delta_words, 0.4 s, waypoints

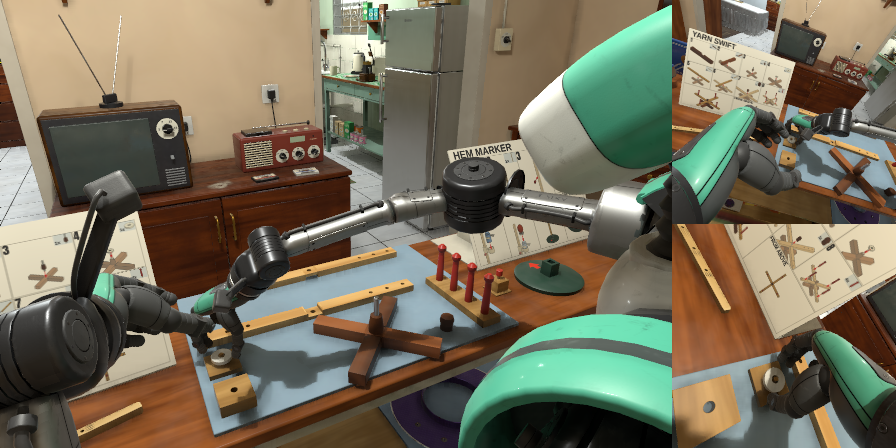R -210 504 630, 0 100 2, -94 -1 35, 46, tips 15 16 125, 24 77 125, 6 77 125, -10 41 66, -21 39 60. L -164 267 388, 47 61 64, 80 0 -60, 48, tips 15 -15 124, 21 -78 125, 4 -78 125, -12 -79 122, -27 -81 109. Base. Camera 552, -1 40 92, 100 2 0

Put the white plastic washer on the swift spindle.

R right 1 down 12 tipaway 0 close 4t500503500i500497500m500498500r500500500l500500499 L right 0 close 1t500500500i500500500m500500500r500500500 B500500500
